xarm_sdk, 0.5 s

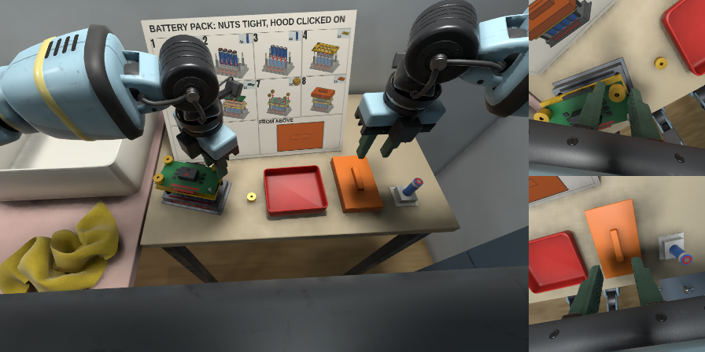R 462 -226 932, 1 0 -100, 1 -100 0, 36. L 467 79 896, 1 0 -100, -76 -66 -1, 29. Base. Head -3 58. Camera 181 -3 1301, 53 -3 -84, -5 -100 0
right.set_servo_cartesian([461.6, -226.4, 931.5, 179.7, -0.8, 0.7])
right.set_gripper_position(280)
left.set_servo_cartesian([467.2, 79.4, 896.0, -179.6, -0.3, -49.0])
left.set_gripper_position(224)
base.move(0.0, 0.0, 0.0)
head.move(-2.9, 57.6)

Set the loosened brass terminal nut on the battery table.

right.set_servo_cartesian([461.6, -226.3, 931.0, 179.7, -0.8, 0.7])
left.set_servo_cartesian([467.0, 79.6, 895.2, -179.9, 0.2, -114.8])
